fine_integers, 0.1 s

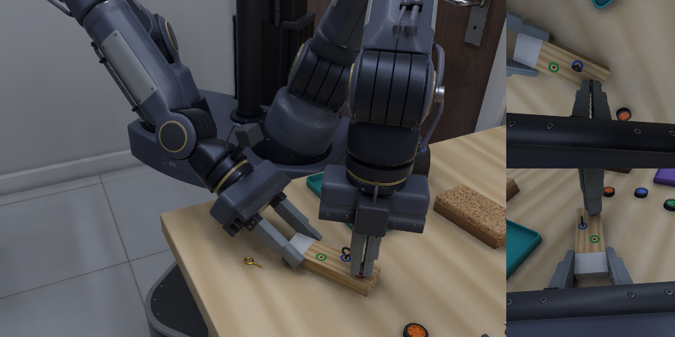R 406 297 19, 13 86 -50, 99 -14 1, 39. L 427 380 39, 1 0 -100, -22 98 0, 3. Camera 867 448 432, -77 -37 -52, -44 90 0
40649,29674,1853,-17163,-14889,-9956,3934,42687,37961,3882,-3469,31166,9,285

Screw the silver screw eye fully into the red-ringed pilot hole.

40633,29722,1841,-17139,-14895,-9954,0,42595,37965,3878,4174,31088,-31,0
